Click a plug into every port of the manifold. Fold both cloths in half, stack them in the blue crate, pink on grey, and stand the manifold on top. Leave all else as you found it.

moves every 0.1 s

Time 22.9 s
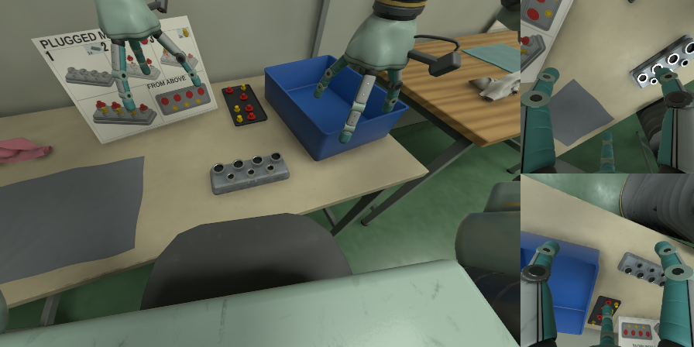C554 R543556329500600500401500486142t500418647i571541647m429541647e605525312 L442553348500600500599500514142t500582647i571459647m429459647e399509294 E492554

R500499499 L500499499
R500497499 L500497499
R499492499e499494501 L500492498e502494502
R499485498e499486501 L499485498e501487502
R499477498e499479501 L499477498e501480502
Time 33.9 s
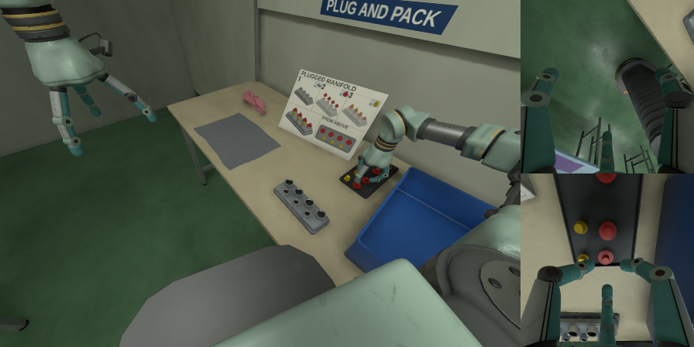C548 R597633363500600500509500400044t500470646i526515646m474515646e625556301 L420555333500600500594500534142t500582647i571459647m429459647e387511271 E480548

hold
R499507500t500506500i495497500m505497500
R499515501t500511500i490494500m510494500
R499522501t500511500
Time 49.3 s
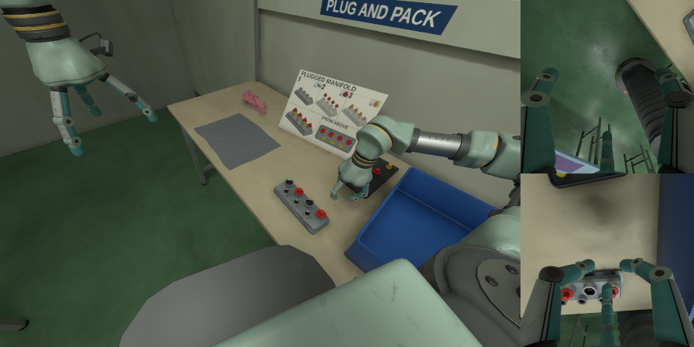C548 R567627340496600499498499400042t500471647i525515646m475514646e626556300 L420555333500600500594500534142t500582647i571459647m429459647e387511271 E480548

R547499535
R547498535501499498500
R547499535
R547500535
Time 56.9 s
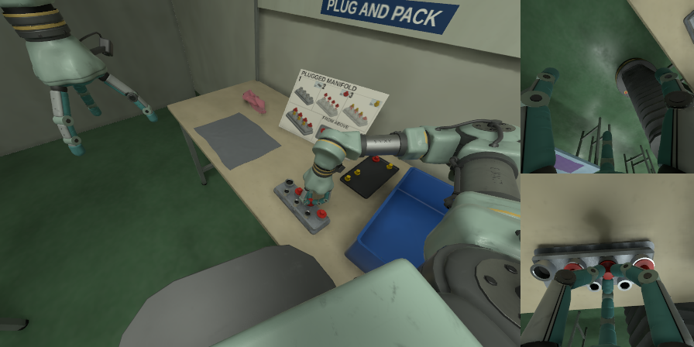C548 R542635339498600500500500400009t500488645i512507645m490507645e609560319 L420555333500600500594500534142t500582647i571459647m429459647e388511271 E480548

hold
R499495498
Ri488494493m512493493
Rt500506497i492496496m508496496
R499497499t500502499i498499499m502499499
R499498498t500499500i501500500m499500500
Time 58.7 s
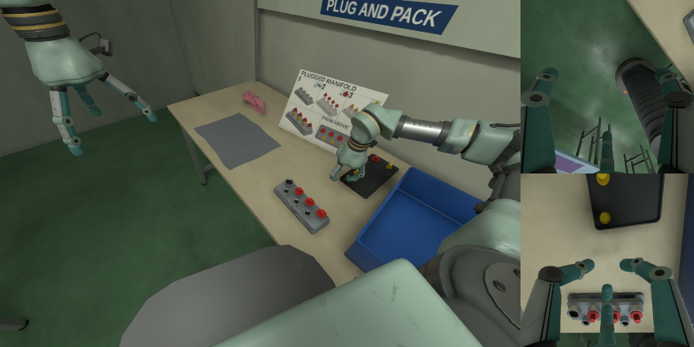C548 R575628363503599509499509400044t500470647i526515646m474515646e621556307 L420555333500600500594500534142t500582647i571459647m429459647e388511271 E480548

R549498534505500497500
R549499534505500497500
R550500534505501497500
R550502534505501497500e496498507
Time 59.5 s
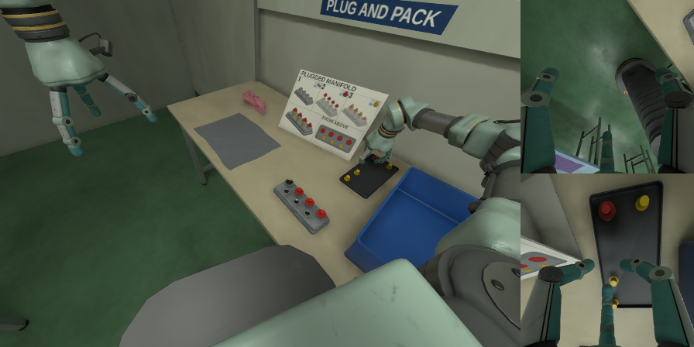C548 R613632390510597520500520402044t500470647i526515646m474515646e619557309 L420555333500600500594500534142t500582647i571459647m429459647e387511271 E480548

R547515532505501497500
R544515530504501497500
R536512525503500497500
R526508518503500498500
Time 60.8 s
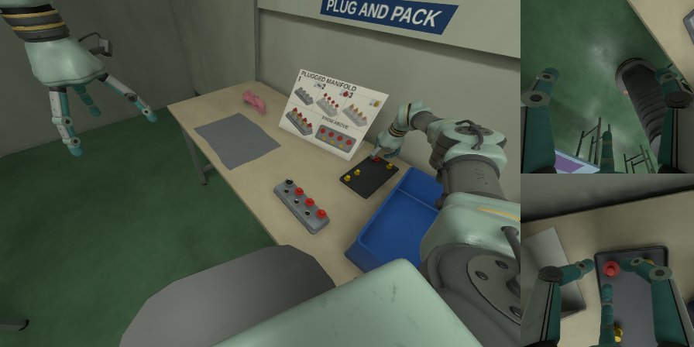C548 R632639403513596525500526403044t500470647i526515646m474515646e606565321 L420555333500600500594500534142t500582647i571459647m429459647e387511271 E480548

hold
hold
hold
R499503497t500506500i495497500m505497500
R498509496500500499500t500512500i490494500m510494500
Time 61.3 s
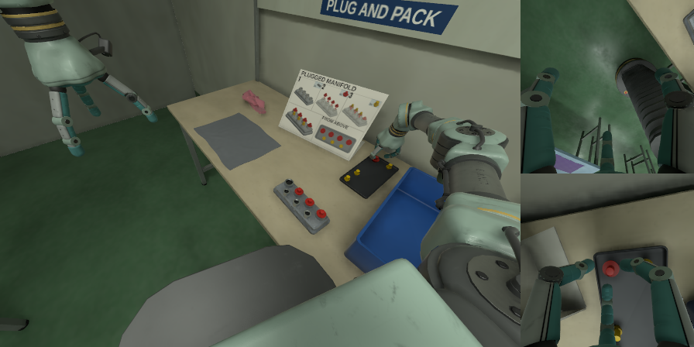C548 R632639403513596525500526403043t500470647i526515646m474515646e606565321 L420555333500600500594500534142t500582647i571459647m429459647e387511271 E480548

R498512496t500512500i490494500m510494500
R498510496t500511500i490494500m510494500
Rt500504498i495497498m505497498
R499501498t500503500i497499500m503499500
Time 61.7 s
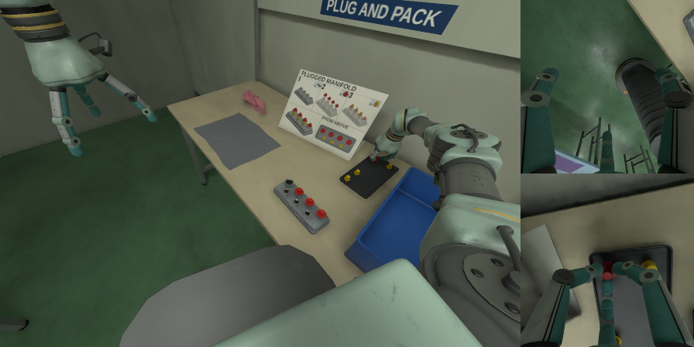C548 R631643402514596525500526403016t500484646i515508647m486507646e605567321 L420555333500600500594500534142t500582647i571459647m429459647e387511271 E480548

R499499498t500503499i496498499m503499499
Rt500507498i492496497m508496497
Rt500507497i491495496m508495496
R499496498t500508497i491495495m509495496
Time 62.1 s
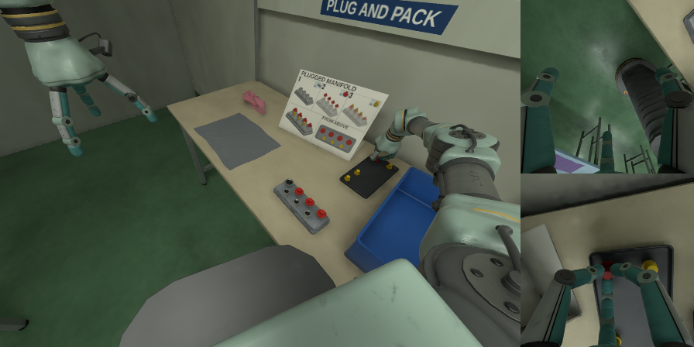C548 R631644402514596525500526403011t500487646i512507646m489507645e605567321 L420555333500600500594500534142t500582647i571459647m429459647e387511271 E480548

R499484498t500508496i490494494m509494495
R498469497t500509496i489494494m510494494
R492455495t500507496i490494494
R484450492t500507497i491495495m508495495
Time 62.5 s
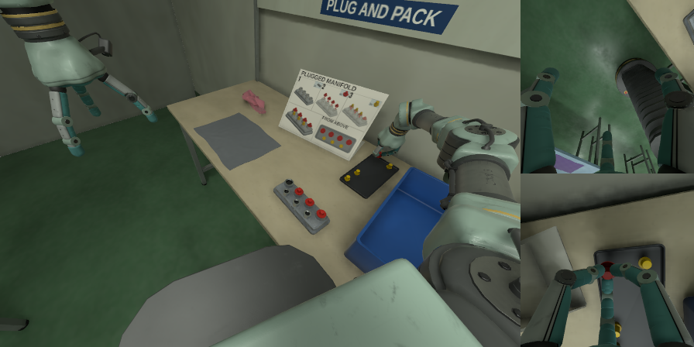C548 R631635402514596525500526403010t500487646i512506646m489506645e609562319 L420555333500600500594500534142t500582647i571459647m429459647e387511271 E480548

R469459486499500501500t500506497i492496496m507495496
R456473481
R447487478498500501500
R443494478498500501500
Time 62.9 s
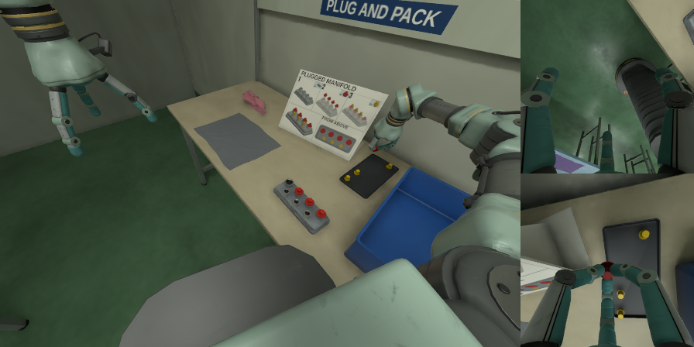C548 R616623397514596525500525403010t500487646i512506646m489506645e616555312 L419555333500600500594500534142t500582647i571459647m429459647e387511271 E480548

R442498477497500502500
R442499477497500502500
R442499477
R442498477498500501500
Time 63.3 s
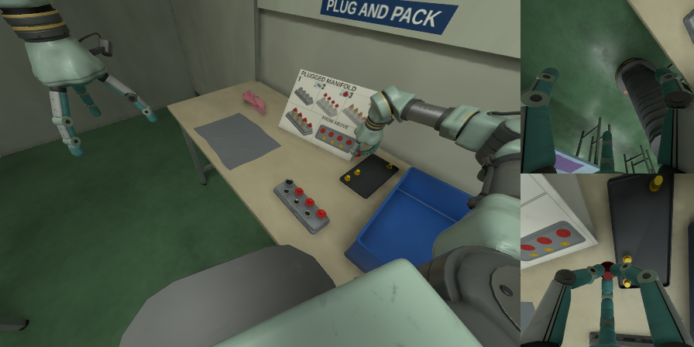C548 R595623388512597522499522402010t500487646i512507646m489506645e617554312 L420555333500600500594500534142t500582647i571459647m429459647e387511271 E480548

R442498477498500501500e489497513
R443498477497500502500e486496516
R443499477
R443499477497500502500
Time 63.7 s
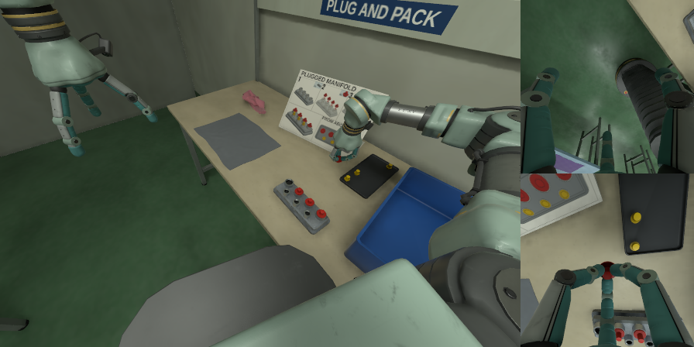C548 R573623380511598519499519402010t500487646i512507646m489506645e613553316 L420555333500600500594500534142t500582647i571459647m429459647e387511271 E480548

R443499477
R443498477497500501500
R443498477498500501500
R443498477498500502500
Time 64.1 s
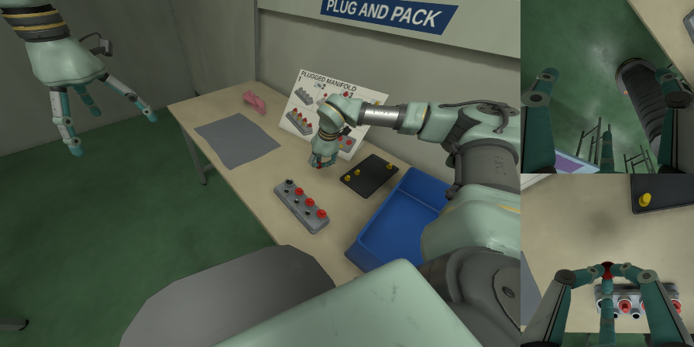C548 R552623372510598516499516401010t500487646i512507646m489506645e604553324 L420555333500600500594500534142t500582647i571459647m429459647e388511271 E480548

R444499477498500502500
R446499478498500501500
R454499481498500501500
R465498486e473500515
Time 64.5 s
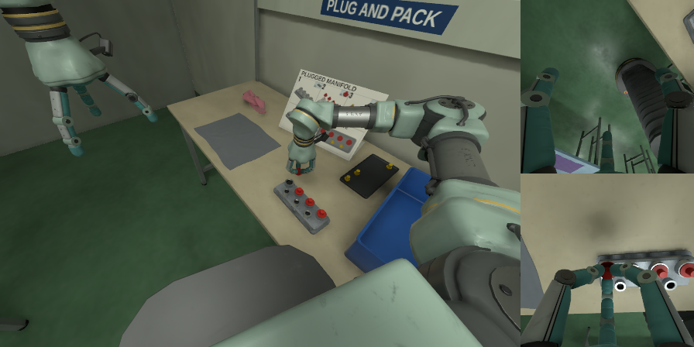C548 R532624364508599514498514401010t500487646i512507646m489506645e593555332 L420555333500600500594500534142t500582647i571459647m429459647e388511271 E480548

R480498491499500501500e483498509
hold
hold
hold
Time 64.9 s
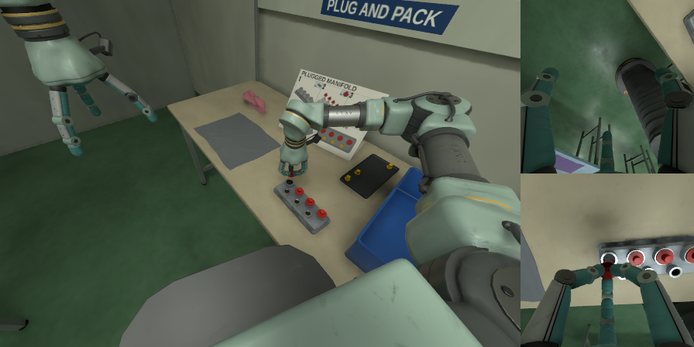C548 R527623362507599513498513401010t500487646i512506646m489506645e589554334 L420555333500600500594500534142t500582647i571459647m429459647e388510271 E480548

hold
Ri492497496m506494496
hold
R501499499
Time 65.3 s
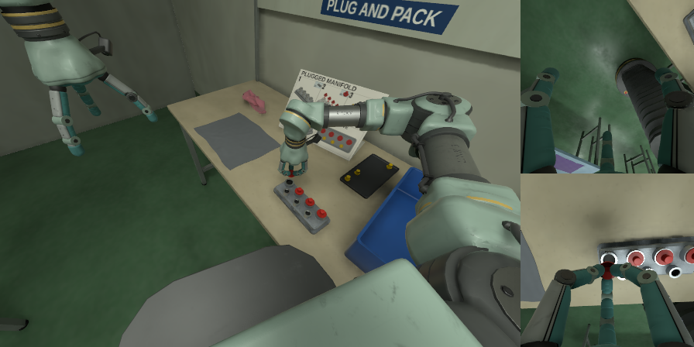C548 R527623362507599513498513401010t500487646i512507646m489506645e589554333 L420555333500600500594500534142t500582647i571459647m429459647e388510271 E480548

R501499500
hold
hold
hold
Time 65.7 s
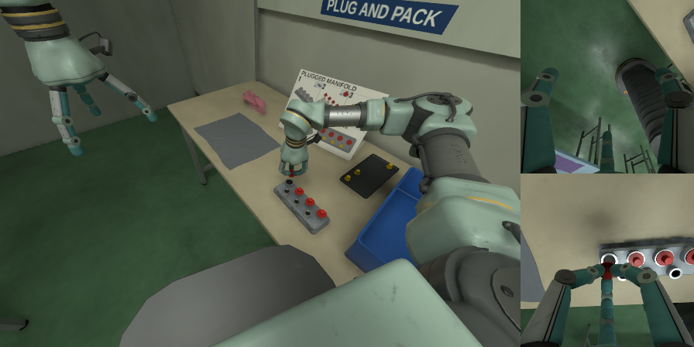C548 R527623362507599513498513401010t500487646i512507646m489506645e589554333 L420555333500600500594500534142t500582647i571459647m429459647e388510271 E480548

R500509499497500502500
R500519500495500504500
R500523500494500504500
R500520500496500504500
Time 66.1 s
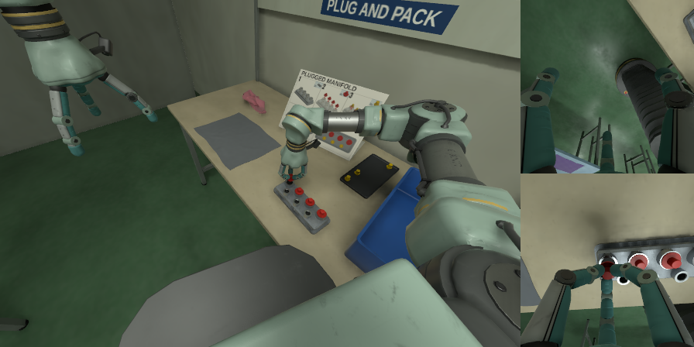C548 R527630363503600507498507400010t500487646i512507646m489506645e590558333 L420555333500600500594500534142t500582647i571459647m429459647e388510271 E480548

R500516499
R500515498
R499514499
R499514500i492495496m508495496
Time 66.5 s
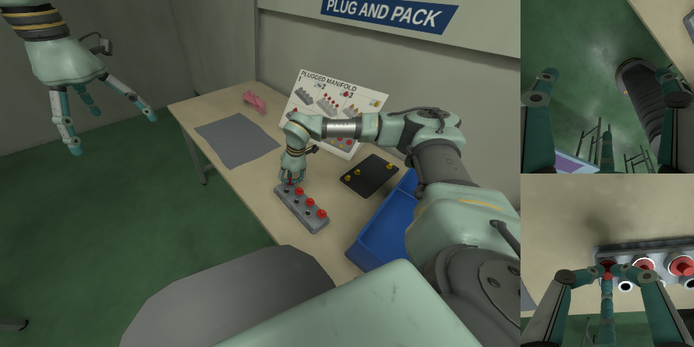C548 R527635363501600506498506400010t500487645i512507645m489506645e590561333 L420555333500600500594500534142t500582647i571459647m429459647e388511271 E480548

R500516501i491495496
R500520501t500508496i489493494m511494494
R501520501t500510495i487492493m513493493
R501519501i486492493m513492493
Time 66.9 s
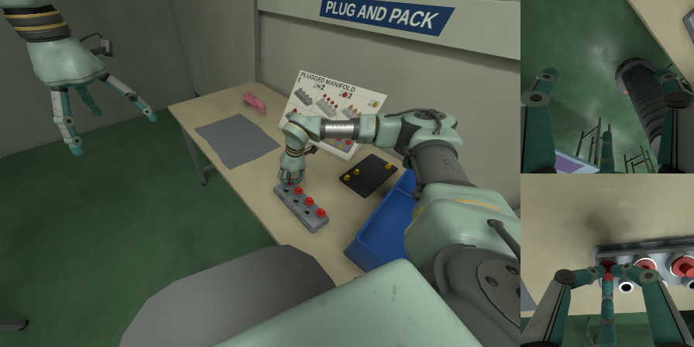C548 R526636365501600507497507400009t500488645i512507644m490506644e589563335 L420555334500600500594500534142t500582647i571459647m429459647e388511274 E480548

R501513500
R502506499t500510496
R502500499
R502495498
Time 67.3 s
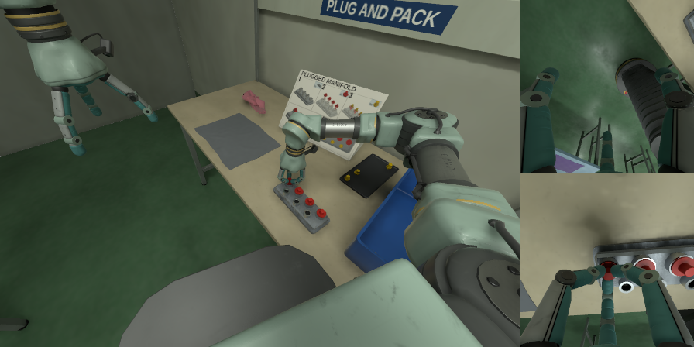C548 R527636363502600506498506400009t500489645i512508644m490507644e589562334 L420555334500600500594500534142t500582647i571459647m429459647e388511272 E480548

R501494498
hold
hold
Rt500508495i489492493m512493493
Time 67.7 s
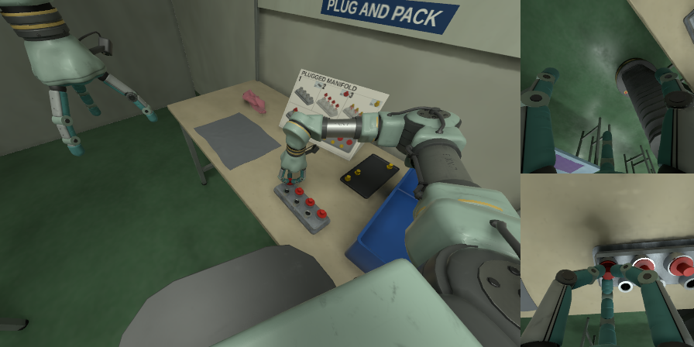C548 R527635362502600506498506400010t500488646i511508645m489507645e590561332 L420555333500600500594500534142t500582647i571459647m429459647e388510271 E480548

Rt500507496i490493494m511494494
Rt500505497i493495496m508496496
R499497498t500502499i497498499m503499499
R500499498t500499500i500501500m499500500
Rt500498500i502501500m498501500
R500497498t500497500i503502500m497502500
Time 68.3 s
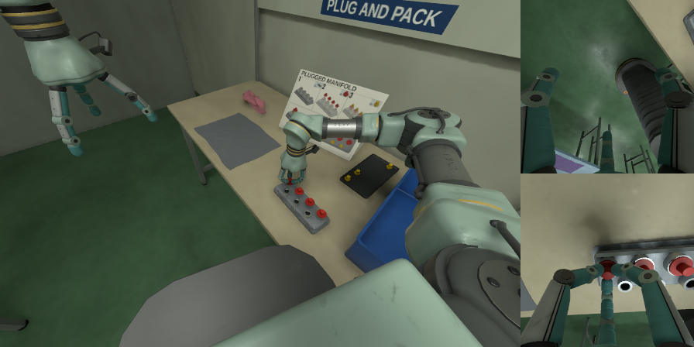C548 R527635362501600506498506400014t500485646i513508646m487507646e590561332 L420555333500600500594500534142t500582647i571459647m429459647e388510271 E480548

R501488499t500497500i504502500m497502500
R504478500t500487500i511506500m489506500
R517477502499500500500t500487501i511506501m489506501
R531482504499499500500
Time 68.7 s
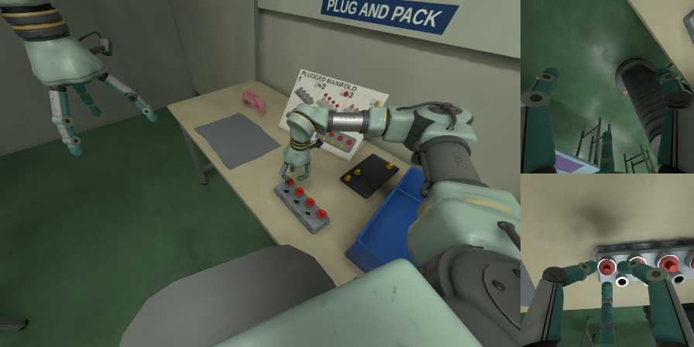C548 R531629363501600505498505400037t500473647i523514646m478513646e592558332 L420555333500600500594500534142t500582647i571459647m429459647e388510271 E480548

R546490507499499500500t500495500
R552495508499499500500m498502500
R555498509498499500500
R554499508i501500500m499501500
